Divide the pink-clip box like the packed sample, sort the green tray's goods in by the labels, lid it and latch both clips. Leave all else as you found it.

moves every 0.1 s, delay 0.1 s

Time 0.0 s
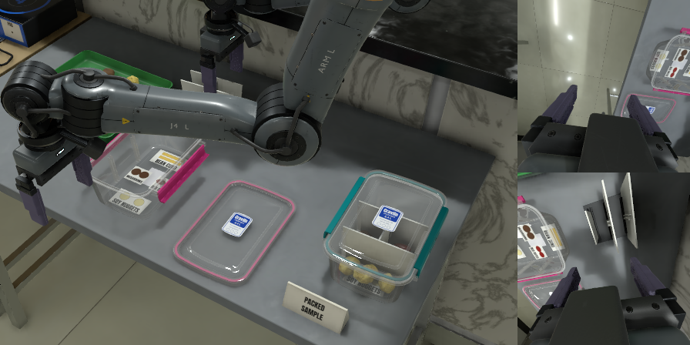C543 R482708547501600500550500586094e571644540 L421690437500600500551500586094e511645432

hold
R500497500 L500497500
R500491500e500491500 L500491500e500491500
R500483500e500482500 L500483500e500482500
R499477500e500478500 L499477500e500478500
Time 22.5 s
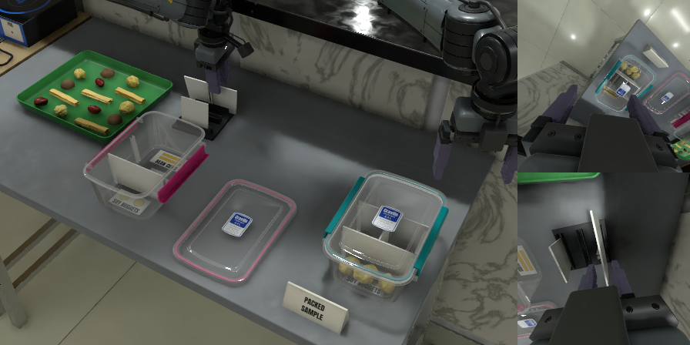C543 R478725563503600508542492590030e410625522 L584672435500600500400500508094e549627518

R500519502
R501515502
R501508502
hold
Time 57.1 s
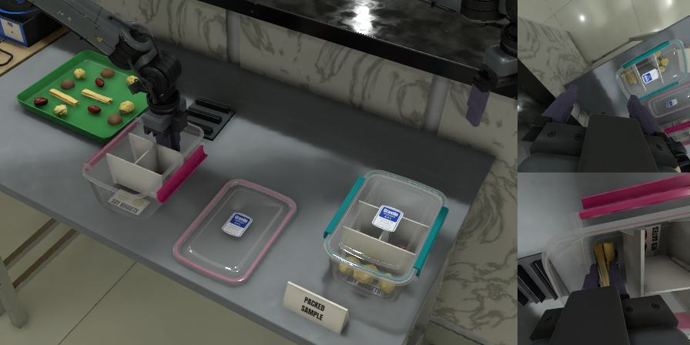C543 R451740522500600500452500412020e384626525 L604672473500600500406500466094e538626534

R499469500
R499459500
R497455503
R493457508500500500505
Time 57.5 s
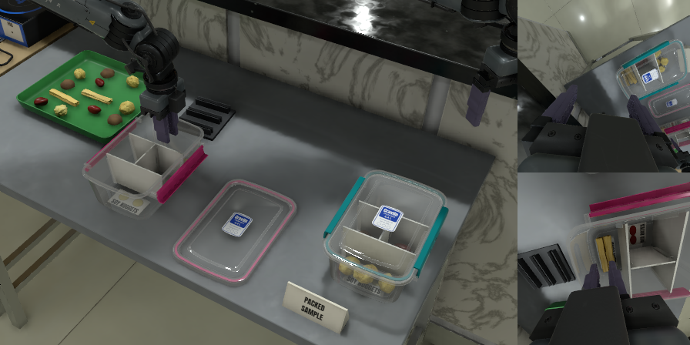C543 R451725522500600500452500412020e376623525 L604672473500600500406500466094e538626534

R481471521
R468488535500499500509
R461498543e477488500
R460502543500500501503e480488503
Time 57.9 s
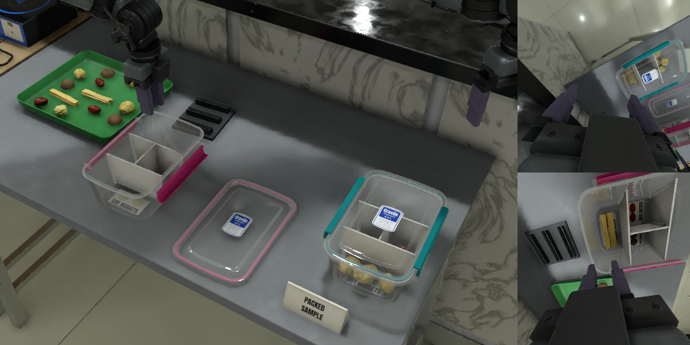C543 R441714534500600500453500412029e365619522 L604672473500600500406500466094e538626534

R460504543
R460505544500500500500
R460507543
R461508542
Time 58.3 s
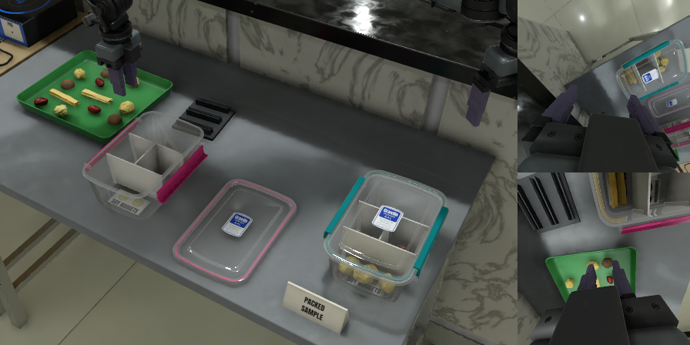C543 R423716552500600500453500412032e357614525 L604672473500600500406500466094e538626534

R462509542
R462511543
R465517538e502496513
R472521531
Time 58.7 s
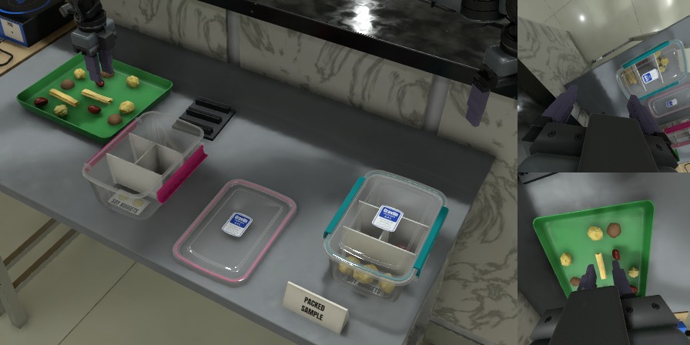C543 R406721571500600500453500412032e354609533 L604672473500600500406500466094e538626534

R483521518
R493518508
R499511501
hold
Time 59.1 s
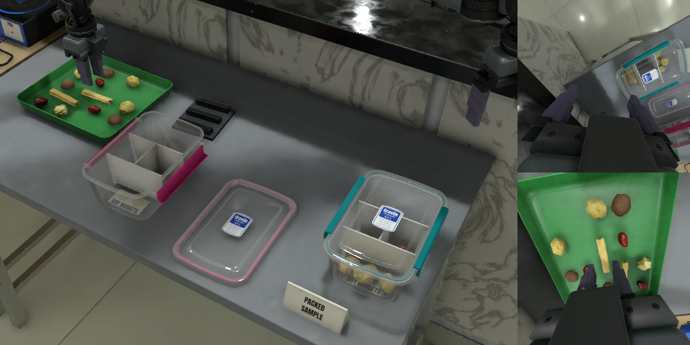C543 R400729578500600499453500412032e358610537 L604672473500600500406500466094e538626534

hold
hold
R500507500501500500497
R500515500
R500521499500501500500
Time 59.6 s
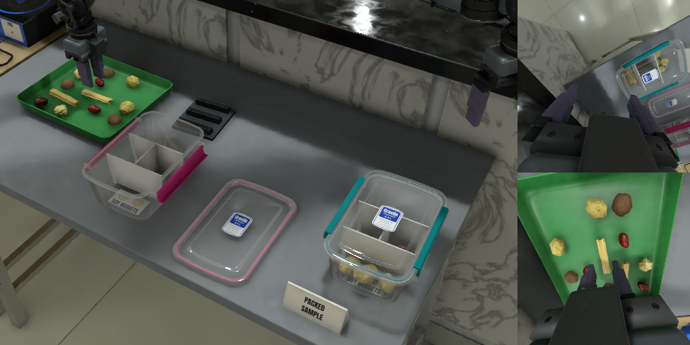C543 R400731578500600500453500412032e359610537 L604672473500600500406500466094e538626534

R500523500
R500521500
R500516500500500500497
R500509500
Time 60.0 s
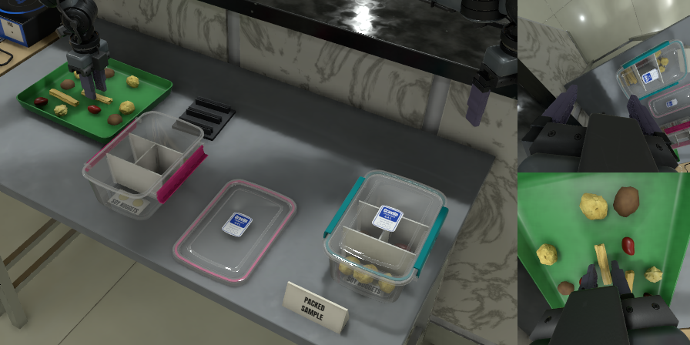C543 R400740577500600500452500412029e366614539 L604672473500600500406500466094e538626534

R500503500500500500497
hold
R500500500500500500497
hold
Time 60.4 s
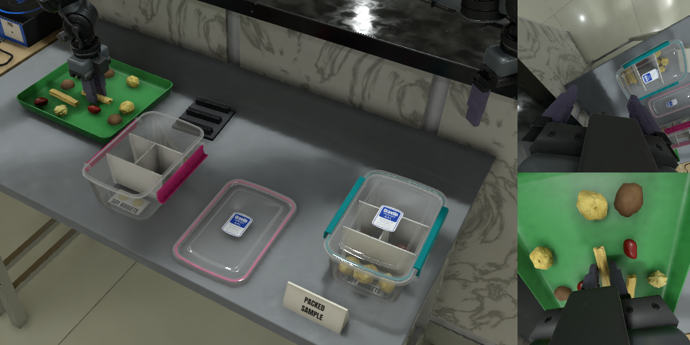C543 R400743577500600500452500412023e368615540 L604672473500600500406500466094e538626534

R500500500500500500497
hold
R500499500500500500497
hold
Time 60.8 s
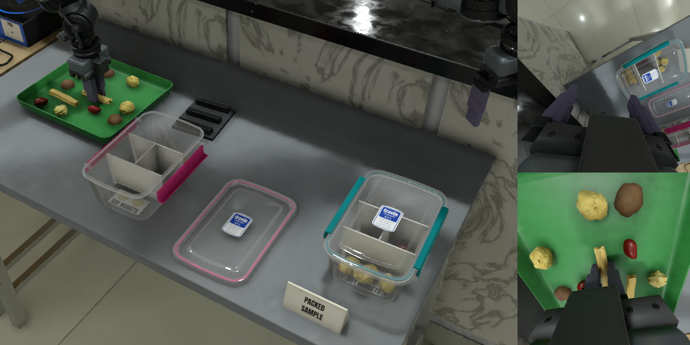C543 R400743577500600500452500412017e368615540 L604672473500600500406500466094e538626534

hold
R500500500500500500497
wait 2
R500493500
R500483500
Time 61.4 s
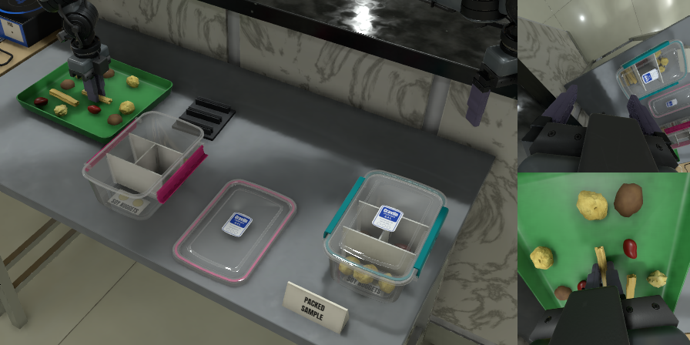C543 R400742577500600500452500412013e368615540 L604672473500600500406500466094e538626534

R500468500e475489491
R502458497
R510457487
R520462476
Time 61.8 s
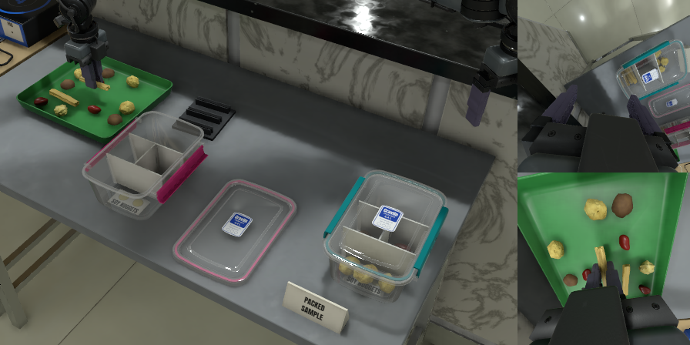C543 R400730577500600500452500412013e358610536 L604672473500600500406500466094e538626534

R529473465
R534483458
R537489455e504510481
R538491455
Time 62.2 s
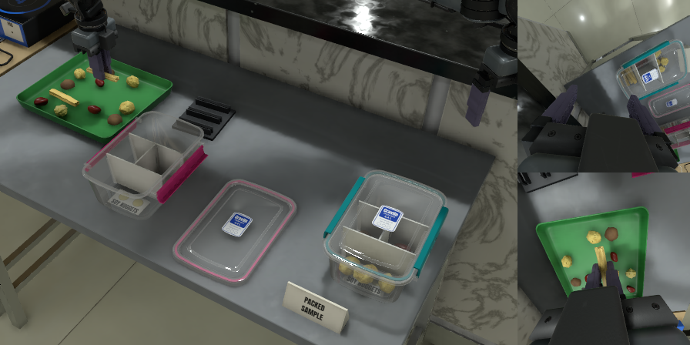C543 R412717563500600501452500412013e353609530 L604672473500600500406500466094e538626534

R538493455
R537494456
R537495455
R537496455
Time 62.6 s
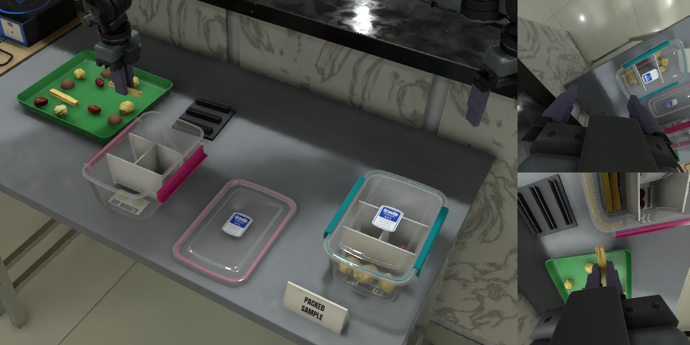C543 R428713544500600500452500412013e357614523 L604672473500600500406500466094e538626534

R538498455
R535501458500499500500
R527513467
R518526479
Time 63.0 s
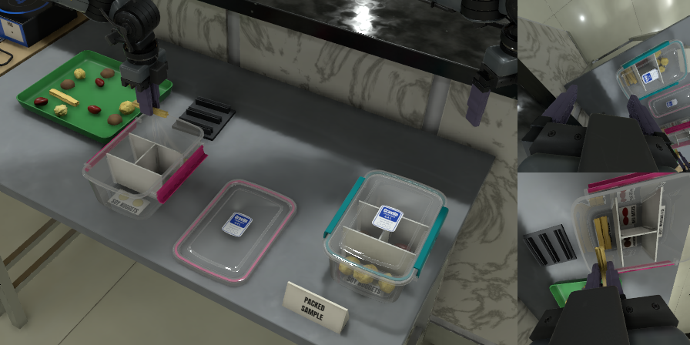C543 R445713525500600500453500412013e365619520 L604672473500600500406500466094e538626534

R509534491
R502536497
R499535500
R500531500500500500504
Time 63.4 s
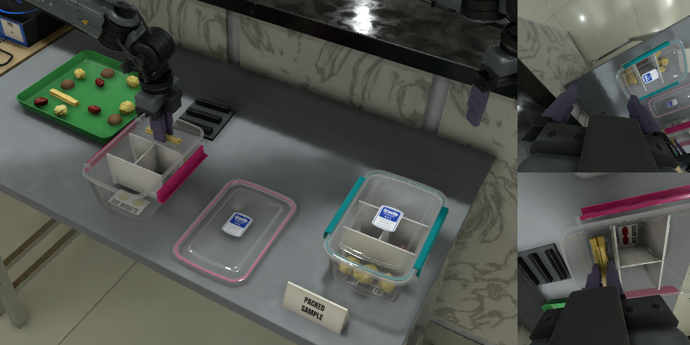C543 R449726519500600501453500412013e374623524 L604672473500600500406500466094e538626534

R500524500
R500516500500500500507
R499508501
hold
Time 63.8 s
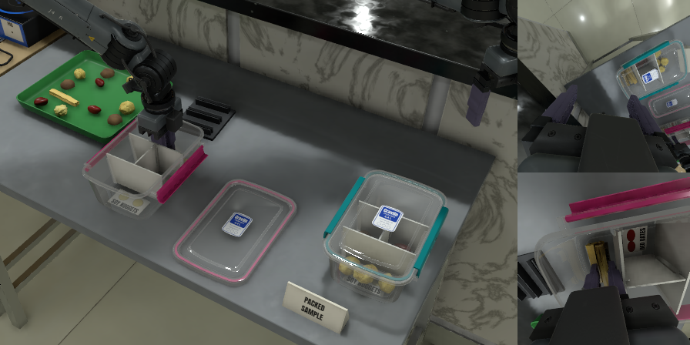C543 R449737519499600501453500412020e380625524 L604672473500600500406500466094e538626534

hold
hold
R500492500
R500482500
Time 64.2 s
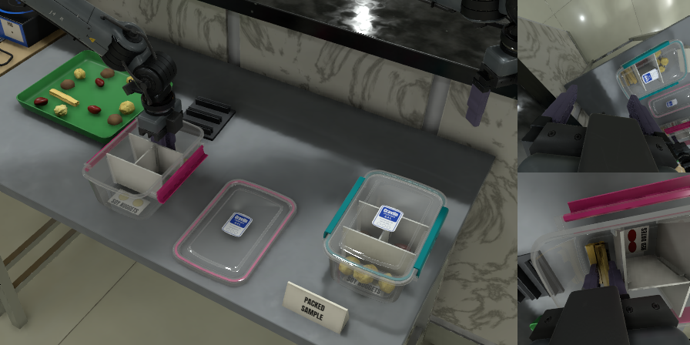C543 R449738519500600501453500412020e381625525 L604672473500600500406500466094e538626534

R500470500
R499460500
R494456504
R487460510500501500505
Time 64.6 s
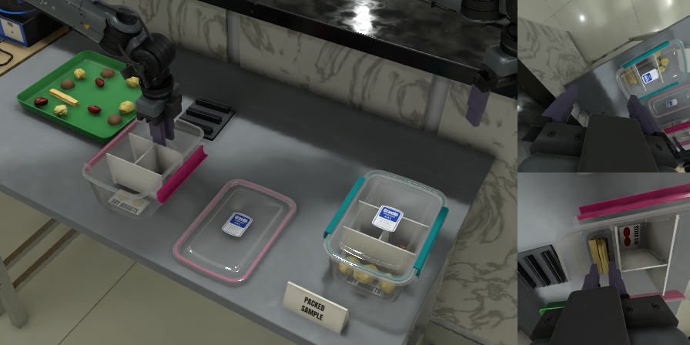C543 R449725519500600501453500412020e374623524 L604672473500600500406500466094e538626534

R474476522500502500500
R462493533500502500508
R455501538500502500500e472482501
R455502537500502500511
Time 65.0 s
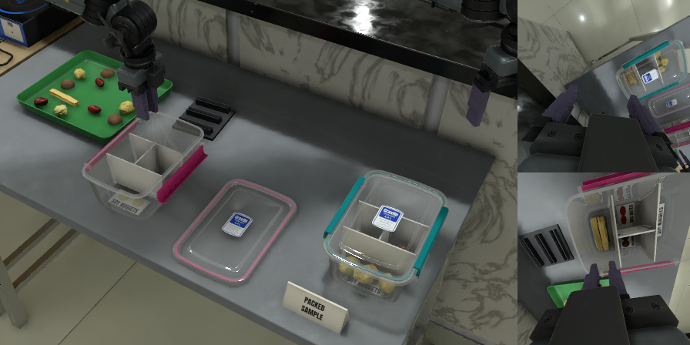C543 R439714528500600501451501413020e361617523 L604672473500600500406500466094e538626534

R455503536499502500500
R455504538500502500500
R456505538500502500500
R456506537500502500500
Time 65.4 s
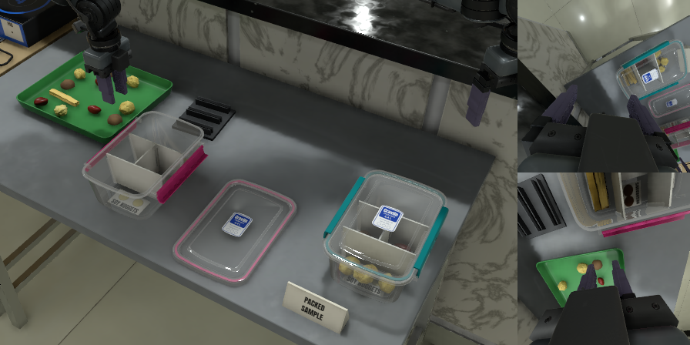C543 R419716544500600500448500414031e351609525 L604672473500600500406500466094e538626534

R456507537500503500500
R456508537
R456508537500502500500e494491509
R457509536500502500500
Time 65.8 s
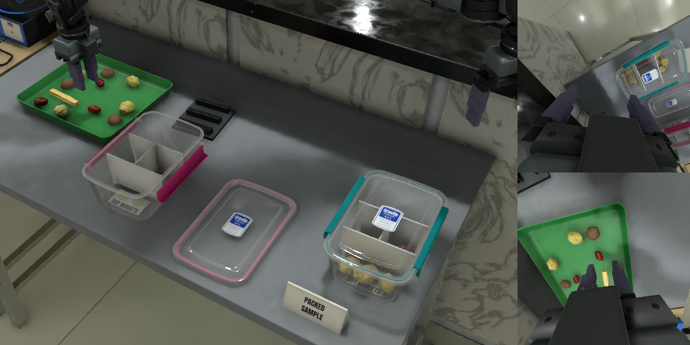C543 R399719560500600500445500416031e345602530 L604672473500600500406500466094e538626534

R462515532500502500500
R469520528
R481521517500501500500
R492517506
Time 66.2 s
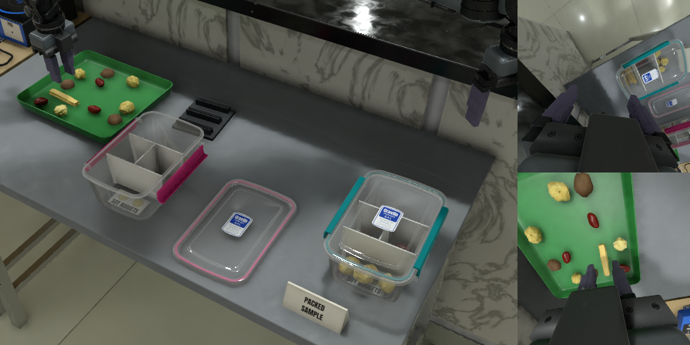C543 R382725574501600500443500418031e346601535 L604672473500600500406500466094e538626534

R499510500
hold
hold
R500500500
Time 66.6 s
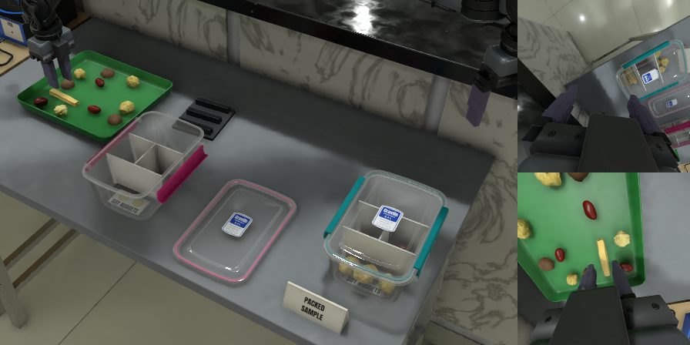C543 R380730576501600500443500418031e349603537 L604672473500600500406500466094e538626534

R500501500501500500497
R499507501
R498514501500501501500
R500521501
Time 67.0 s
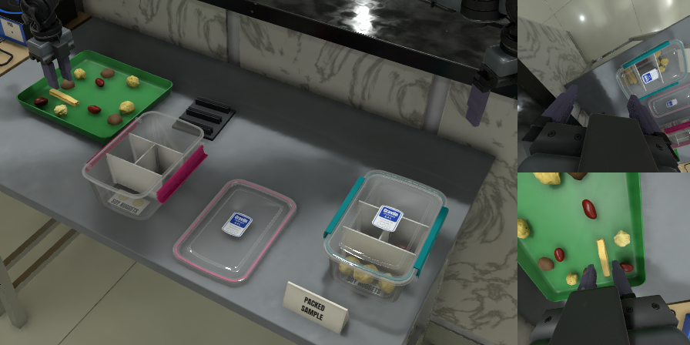C543 R380731576500600500443501418031e350603537 L604672473500600500406500466094e538626534

R501524500500501500497
R500521500
R499516500500500500497
R500509500
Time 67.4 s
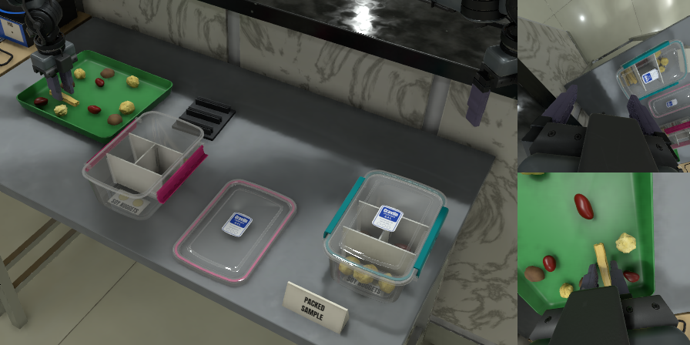C543 R380741576500600500441500419025e357608540 L604672473500600500406500466094e538626534

R500503500500500500497
hold
R500499500501500500497
hold
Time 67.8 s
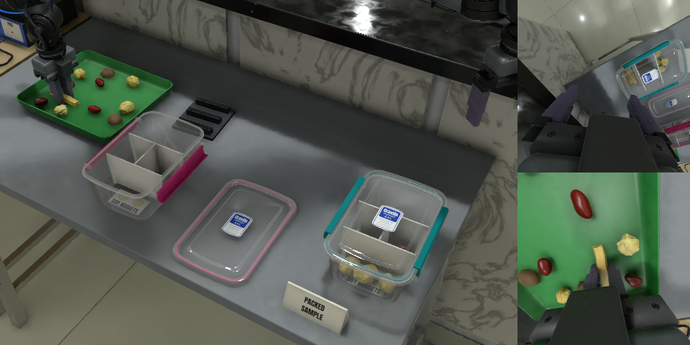C543 R380743576500600500441500419019e360610540 L604672473500600500406500466094e538626534

R500500499500500500497
R500500501
hold
R500500500500500500497
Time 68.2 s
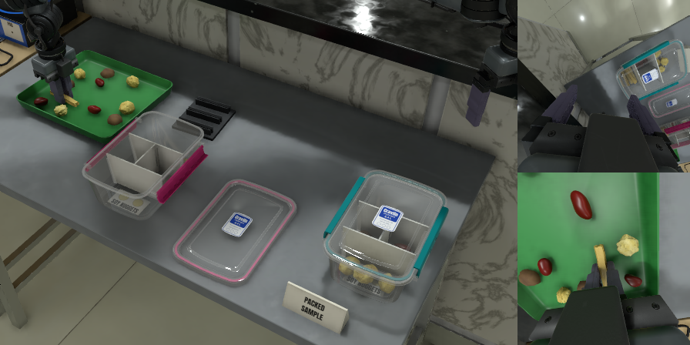C543 R380743576500600500441500419015e359610540 L604672473500600500406500466094e538626534

hold
hold
R500493500
R500483500
R500469499e475485490
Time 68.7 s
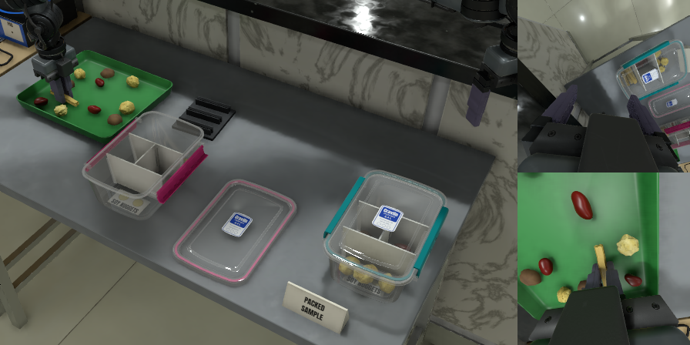C543 R380742576500600500441500419013e358609540 L604672473500600500406500466094e538626534

R504459496e471481487
R515459489500499500500e474483487
R527465480499498500500e482489487
R537476471499498500500
